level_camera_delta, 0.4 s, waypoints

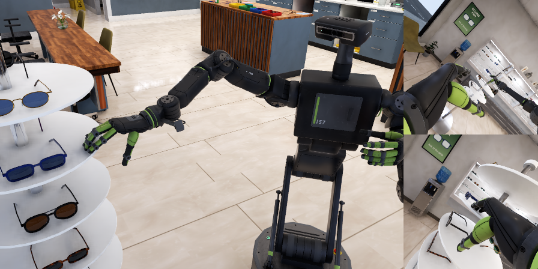R -253 484 749, -53 74 -41, -59 -67 -45, 96, tips 15 -12 123, 21 106 124, 4 107 125, -12 107 122, -28 104 102. L 460 463 799, -94 0 35, 35 12 93, 96, tips 15 12 123, 21 -106 124, 4 -106 125, -13 -107 122, -28 -104 102. Camera 1685, 0 49 87, 100 0 0

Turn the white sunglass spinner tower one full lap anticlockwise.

R503507518501502498500t500500500i500500500m500499500r500499500 L500499501500500500500
